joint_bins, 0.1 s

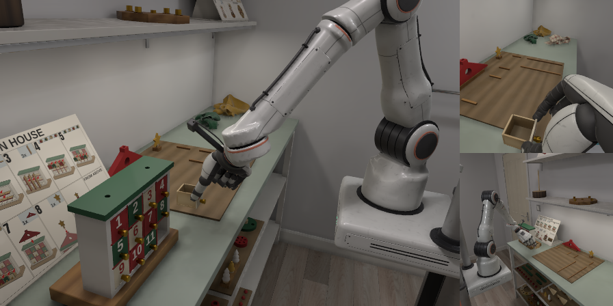R joints -42 20 120 -75 73 156, 547 169 972, 49 0 -87, 3 -100 1, 26, tips 21 34 176, 22 98 178, 9 64 89, -15 60 80, -31 59 73. Torso joints 568. Base. Camera 232 948 1427, 27 -88 -38, -94 -32 7

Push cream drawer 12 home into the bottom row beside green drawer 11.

118 132 124 131 135 132 20 128 128 128 128 128 128 128 128 128 128 128 128 128 128 128 128 128 128 128
